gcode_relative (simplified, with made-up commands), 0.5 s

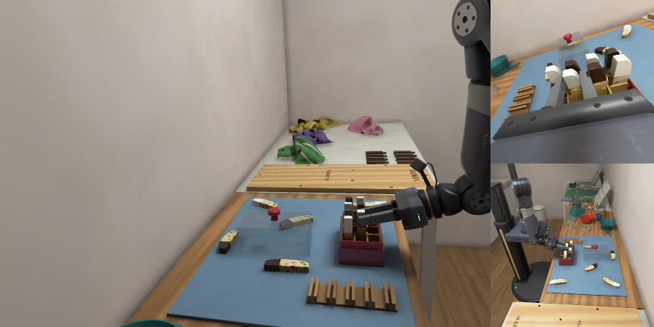R 421 -215 95, 96 9 -27, 10 -100 0, 30. Base. Camera 360 604 463, 37 -89 -27, -93 -36 -8

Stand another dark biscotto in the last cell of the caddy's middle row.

G91 G1 X-7.0 Y-0.5 Z27.2 A0.0 B0.0 C0.5 S29.6
